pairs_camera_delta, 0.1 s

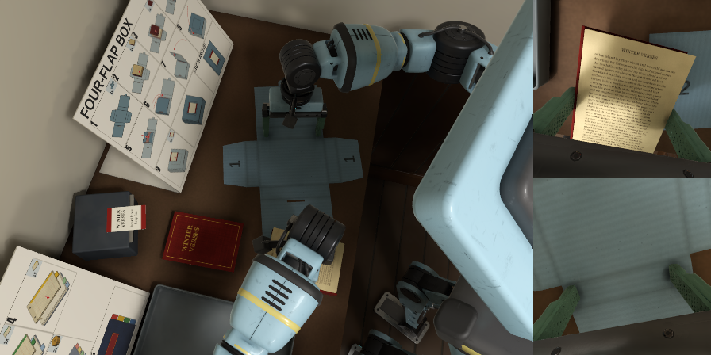R 60 -109 1049, -2 53 85, -100 1 -4, 110. L 73 165 891, -2 37 93, 22 -90 37, 103. Base. Camera 943, 3 -38 -93

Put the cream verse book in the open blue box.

R: position x=+0 y=+18 z=+0 rotation rx=-0.8 ry=+1.1 rz=+2.3 | L: position x=+0 y=+0 z=+0 rotation rx=+0.0 ry=+0.1 rz=+0.0 grip=-8 | base forward=+0 left=+0 turn_left=+0.0
